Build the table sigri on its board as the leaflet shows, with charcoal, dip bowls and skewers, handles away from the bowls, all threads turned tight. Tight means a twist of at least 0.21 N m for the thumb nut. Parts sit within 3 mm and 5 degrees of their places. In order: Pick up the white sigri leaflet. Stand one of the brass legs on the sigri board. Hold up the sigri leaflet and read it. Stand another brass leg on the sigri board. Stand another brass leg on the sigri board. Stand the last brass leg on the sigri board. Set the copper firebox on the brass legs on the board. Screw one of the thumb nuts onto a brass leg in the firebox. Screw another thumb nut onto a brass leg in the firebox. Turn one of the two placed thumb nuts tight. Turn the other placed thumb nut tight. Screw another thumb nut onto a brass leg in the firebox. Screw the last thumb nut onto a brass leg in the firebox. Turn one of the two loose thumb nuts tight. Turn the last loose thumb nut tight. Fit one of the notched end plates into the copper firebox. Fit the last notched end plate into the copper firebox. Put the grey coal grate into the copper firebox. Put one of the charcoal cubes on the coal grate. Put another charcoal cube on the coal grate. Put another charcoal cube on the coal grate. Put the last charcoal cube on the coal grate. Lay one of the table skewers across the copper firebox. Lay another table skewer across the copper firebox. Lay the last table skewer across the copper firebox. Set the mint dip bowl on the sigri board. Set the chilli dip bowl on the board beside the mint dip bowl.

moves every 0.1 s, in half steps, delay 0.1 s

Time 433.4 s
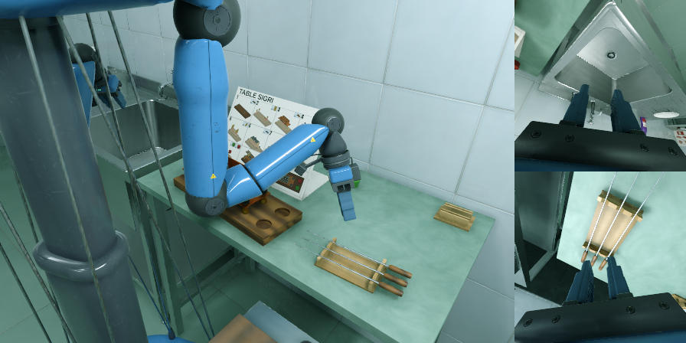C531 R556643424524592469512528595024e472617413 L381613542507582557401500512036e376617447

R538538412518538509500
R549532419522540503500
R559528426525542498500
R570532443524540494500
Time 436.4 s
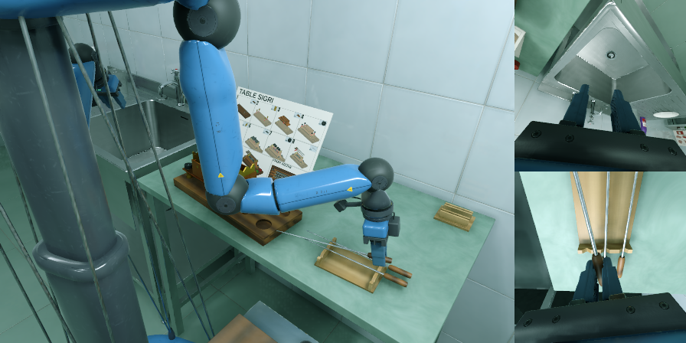C531 R571661411519598491539501592013e481617416 L381613542507582557401500512036e376617447

R457460590499458494500
R458460589499458494500
R458458589499458494500
R455458590501458494500
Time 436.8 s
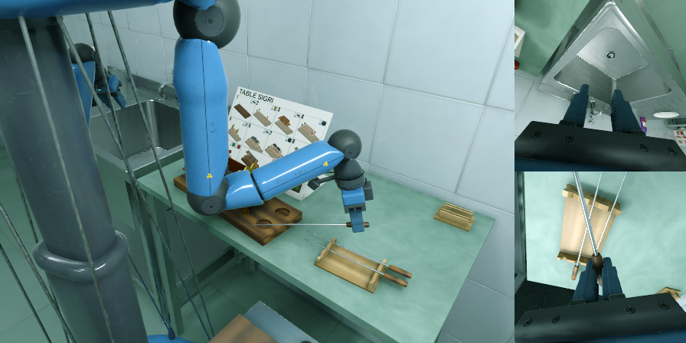C531 R562651431526596496508502600013e472617415 L381613542507582557401500512036e376617447

R455458592501458494500
R455458592501458494500
R455458590501458494500
R451460591503456497500
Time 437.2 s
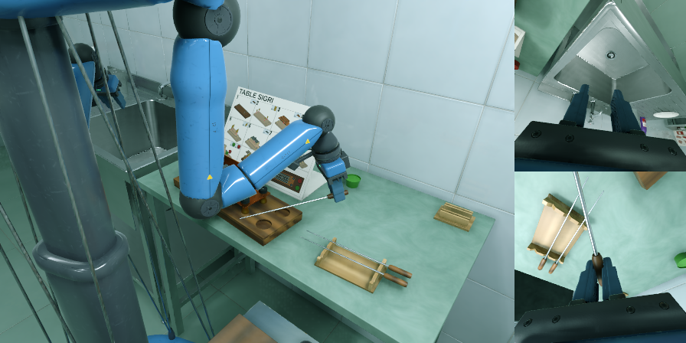C531 R552642451531595505477503597013e469616411 L381613542507582557401500512036e376617447

R445464590503454497500
R438468586503452497500
R427474579504450499500
R418482573504448501500
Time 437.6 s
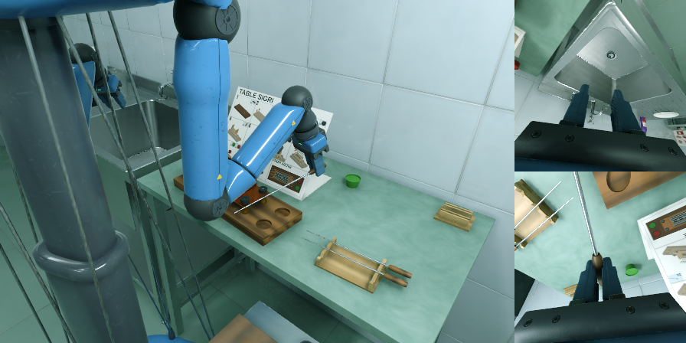C531 R540634470531594517446503584013e472617410 L381613542507582557401500512036e376617447

R410488566501446502500
R406492564501444502500
R405494561501444502500
R403494559501446504500
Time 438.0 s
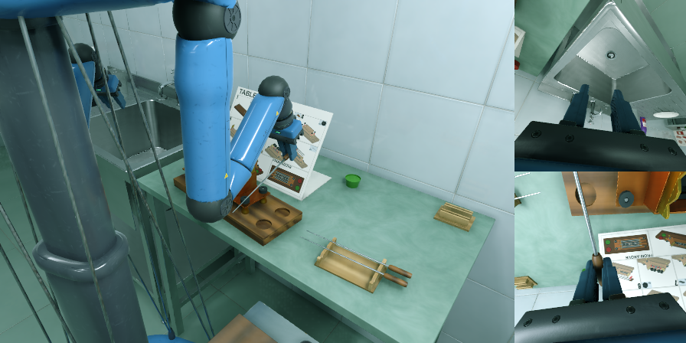C531 R521631485522593529417502556013e474616409 L381613542507582557401500512036e376617447

R401494558501446504500
R401494558501446504500
R402494556501444504500
R402498554499446504500
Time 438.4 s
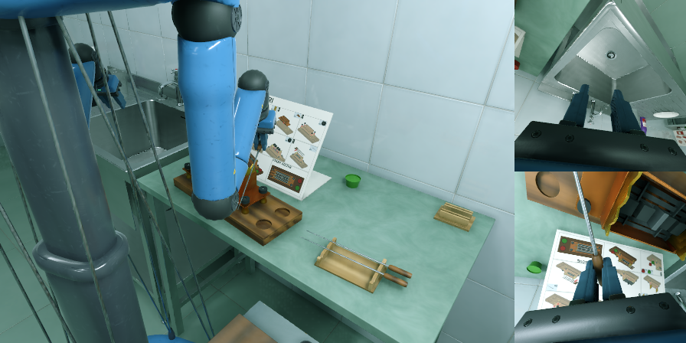C531 R499629498507593535402500518013e477617412 L381613542507582557401500512036e376617447

R401500552497448503500
R399506550496448501500
R400514546492450500500
R402520540490454498500
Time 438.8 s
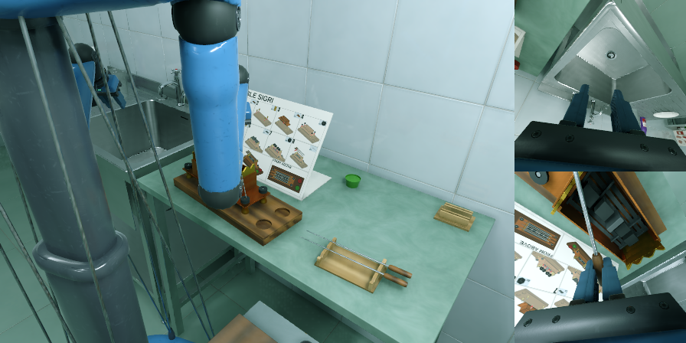C531 R478630510492594533402499478013e478617422 L381613542507582557401500512036e376617447

R403526536489456495500
R402532532487458493500
R406532531487460493500
R417530527490464491500
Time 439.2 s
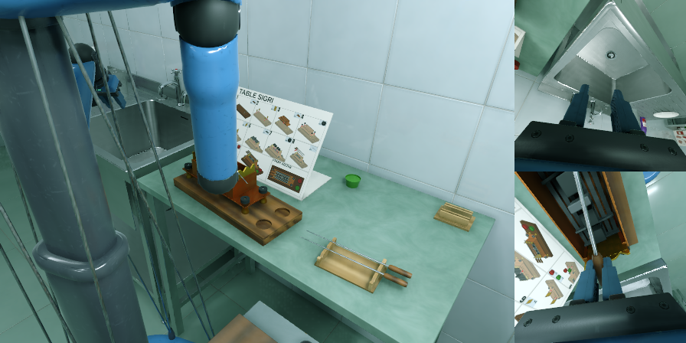C531 R456636518487597521415500447013e475615435 L381613542507582557401500512036e376617447

R431524520494470492500
R460514511497482497500
R487504503
hold
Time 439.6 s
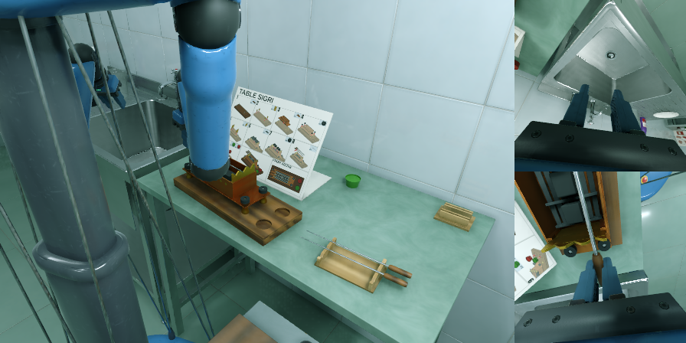C531 R442641522488599512429500430013e470612444 L381613542507582557401500512036e376617447

hold
hold
hold
R500512502
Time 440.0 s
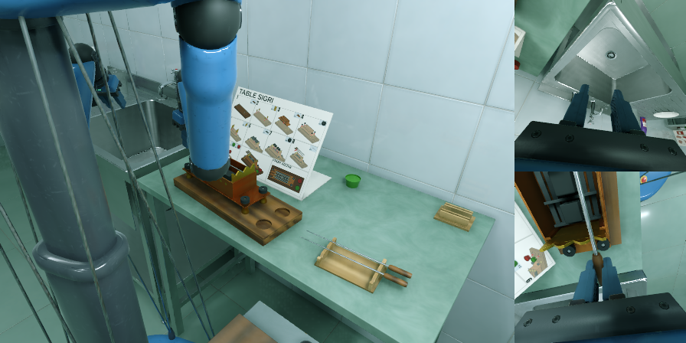C531 R442641522488598512429500430013e470612444 L381613542507582557401500512036e376617447

R500524502499500498500
R502526500
R502520500500500500510
R500510500500500500507
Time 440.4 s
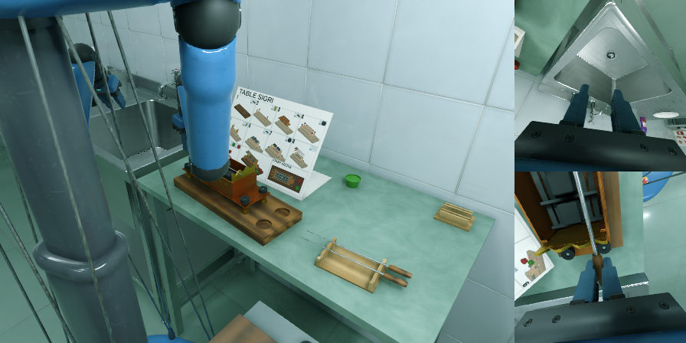C531 R442645522489599512429500430013e470613443 L381613542507582557401500512036e376617447

R500502500
R500500500
hold
hold
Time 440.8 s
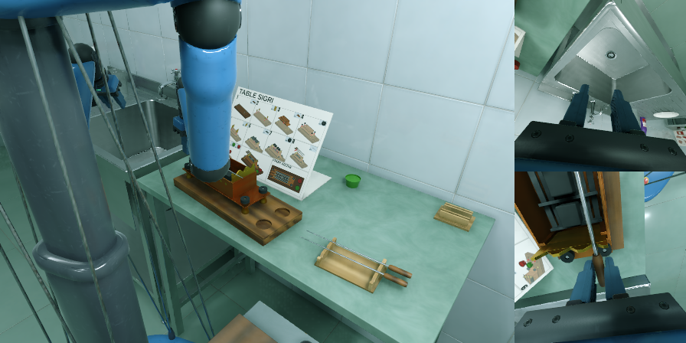C531 R442647522489599511429500430020e470613443 L381613542507582557401500512036e376617447

hold
hold
R500470498502502500500
R509444496502506500500
R540454487500522500500
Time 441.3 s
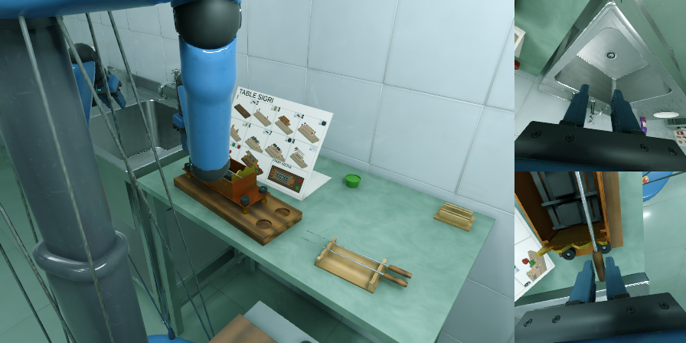C531 R442642522489599513428501431020e470613443 L381613542507582557401500512036e376617447

R574476475500540502500
R594488469501550502500
R599494466504552501500
R599496465502552500500
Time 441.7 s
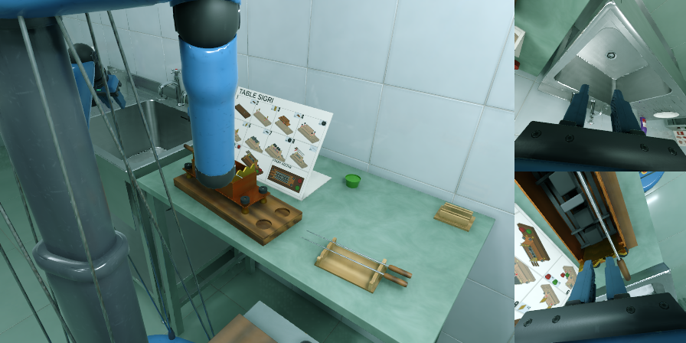C531 R459637517492598517410500456020e474614438 L381613542507582557401500512036e376617447

R599496465502554500503
R599494466502554499500
R599494466502554499500
R599496465502554499500
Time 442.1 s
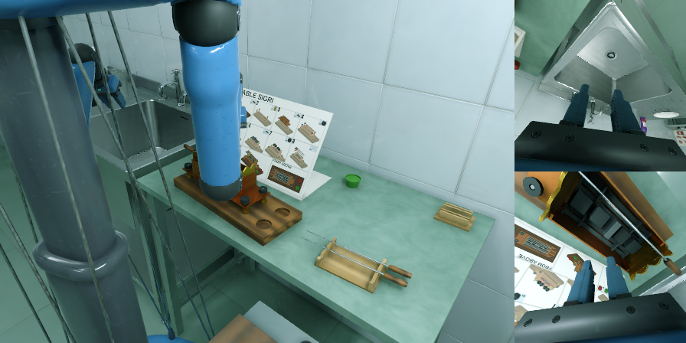C531 R481635509499598521400500496023e478616428 L381613542507582557401500512036e376617447

R602496463502552499500
R599498458500552498500
R594502451500552498500
R590506444501552496500
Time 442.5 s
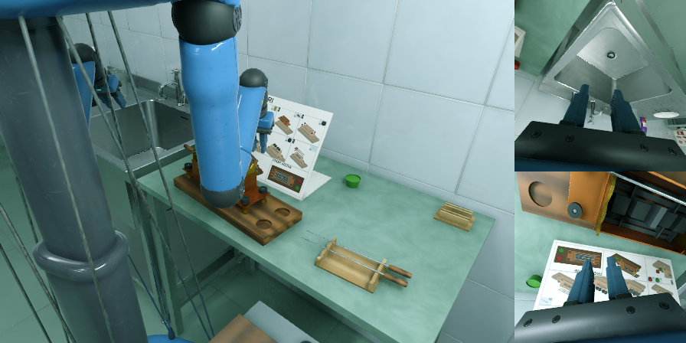C531 R503635500508598521407500536023e479617422 L381613542507582557401500512036e376617447

R584512436500550498500
R575516428498546500500
R570520422498544500500
R567522420498544500500
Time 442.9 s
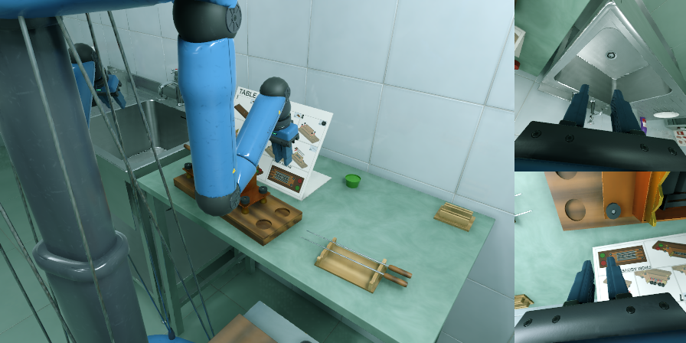C531 R521637485515597517426500567023e477617415 L381613542507582557401500512036e376617447

R565522417498544500500
R565522417498544500500
R563522419498542500500
R563524419498542500500
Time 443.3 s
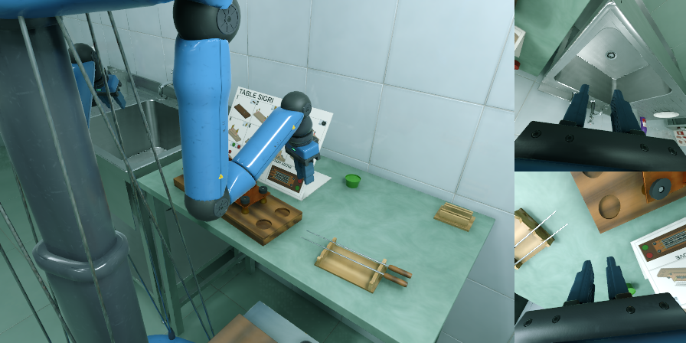C531 R535642467518598510452500588023e472617410 L381613542507582557401500512036e376617447

R563524419498544501500
R563522419498544501500
R565522419498542500500
R565522417498542500500
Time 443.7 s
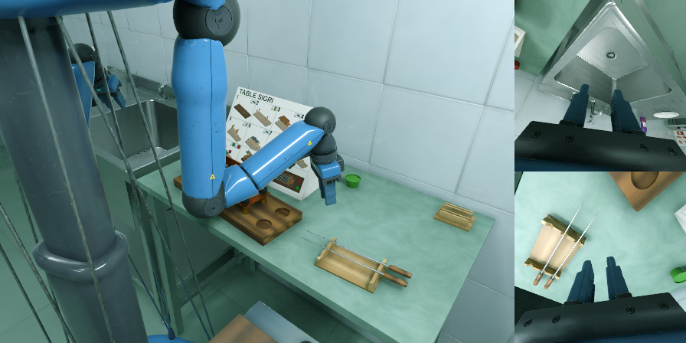C531 R549647449519598503484500599023e471617412 L381613542507582557401500512036e376617447

R564522417500542502500
R563522419500542502500
R563524419498542500500
R563522419498544500500
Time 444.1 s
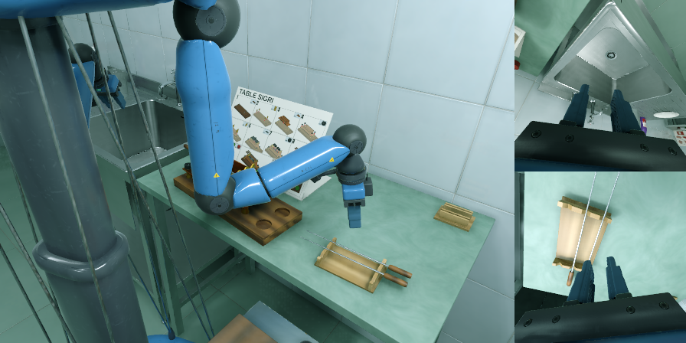C531 R563652431518598497516500599023e477617416 L381613542507582557401500512036e376617447

R563522419500544500500
R563526419500542502500
R560530422500540502500
R548538440500532500500
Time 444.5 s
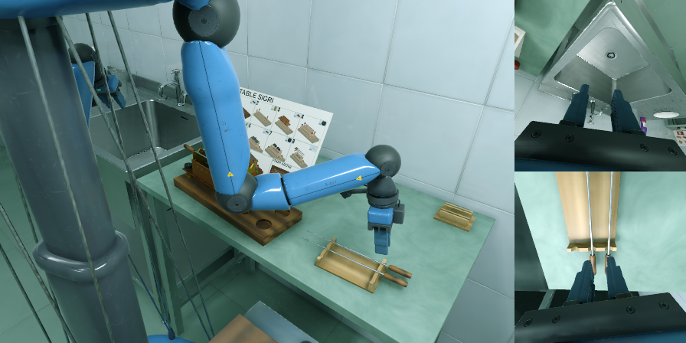C531 R577658413515599492547500588023e488616416 L381613542507582557401500512036e376617447

R533542459500520500500
R515526479498510500500
R505508495
hold
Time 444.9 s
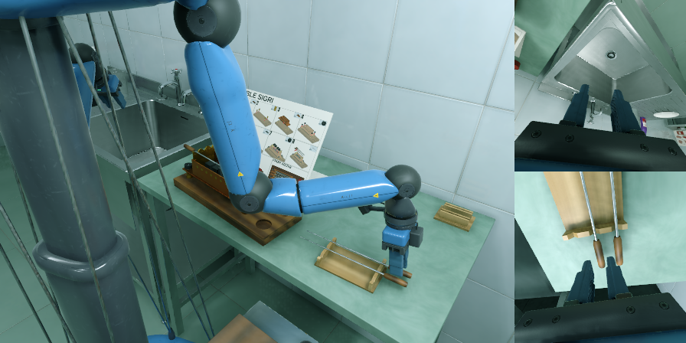C531 R583665405513599490559500581023e496615415 L381613542507582557401500512036e376617447

hold
hold
hold
R501522496
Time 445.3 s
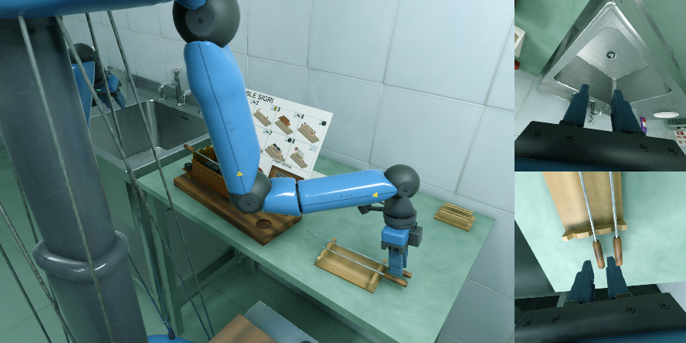C531 R583665405514599490559500581023e495615415 L381613542507582557401500512036e376617447

R501542496
R500548498
R500542500500500498478
R500526500
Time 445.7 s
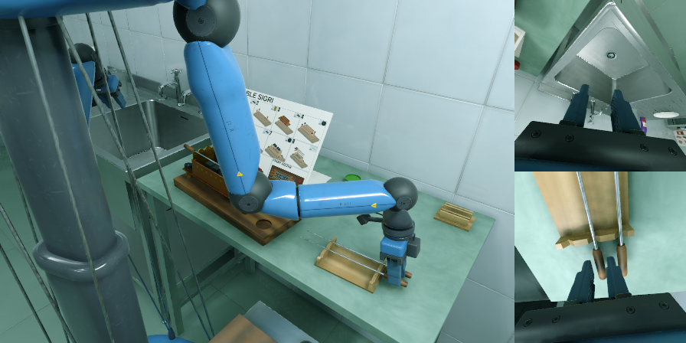C531 R583673405513599490559500581023e495615415 L381613542507582557401500512036e376617447

R500510500500500500500
hold
hold
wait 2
R499470504
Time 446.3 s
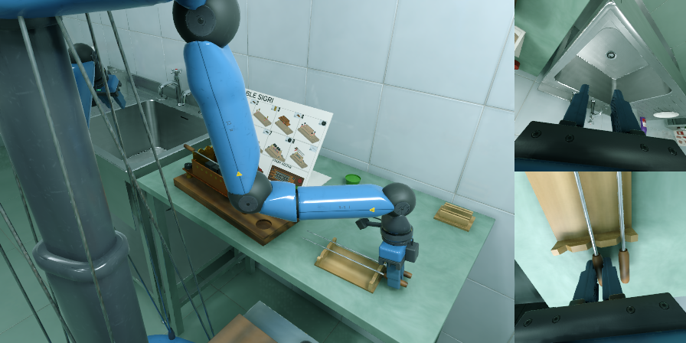C531 R583676405514599490559500581013e495615415 L381613542507582557401500512036e376617447

R496442516500496500500
R484442548500486500500
R473452578500478500500
R467460593500476500500
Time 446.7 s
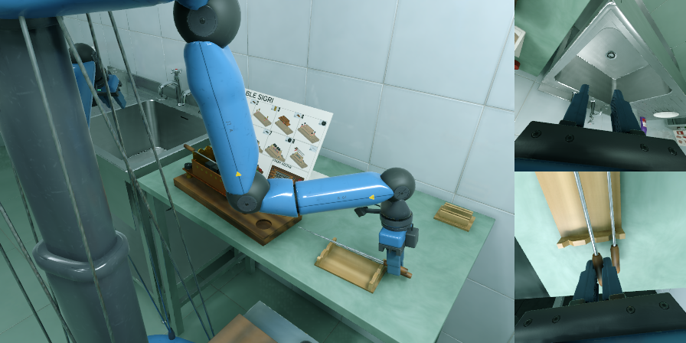C531 R582666410515598491555500584013e493616416 L381613542507582557401500512036e376617447

R466464597500474500500
R468466597500474502500
R469466595500474502500
R469466595500474500500
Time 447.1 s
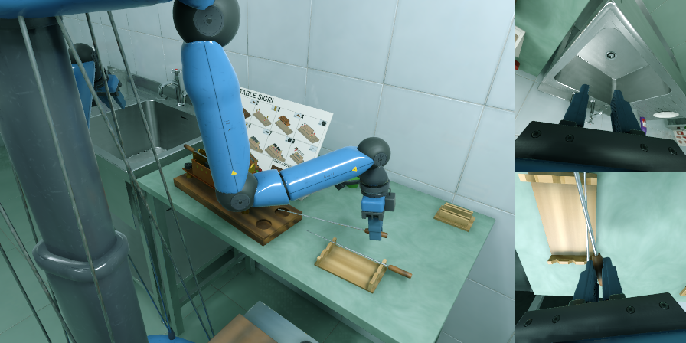C531 R574658431517598493537501593013e488616418 L381613542507582557401500512036e376617447

R469466595502474500500
R464466596502472500500
R460466595500470500500
R451470591500466500500
